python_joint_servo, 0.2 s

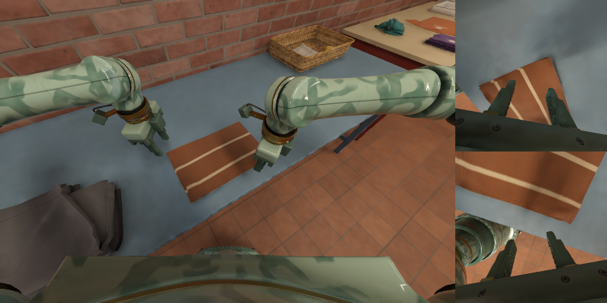R joints 101 35 -95 127 115 -99 59, 388 -97 124, 5 6 -100, 90 -44 2, 51. L joints 97 53 -90 119 119 -101 4, 440 202 125, 2 -8 -100, 100 -7 2, 51. Torso joints 274. Base. Head 0 56. Camera 164 1 497, 56 0 -83, 0 -100 0
right.servo_j([1.760, 0.612, -1.661, 2.210, 2.006, -1.735, 1.023])
right.gripper.move(0.051)
left.servo_j([1.690, 0.918, -1.568, 2.083, 2.085, -1.771, 0.068])
left.gripper.move(0.051)
torso.move(0.274)
base.move(0.000, 0.000, 0.000)
head.move(0.001, 0.978)

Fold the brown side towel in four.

right.servo_j([1.786, 0.502, -1.693, 2.176, 2.010, -1.705, 1.227])
right.gripper.move(0.054)
left.servo_j([1.684, 0.915, -1.568, 2.050, 2.095, -1.783, 0.027])
left.gripper.move(0.054)
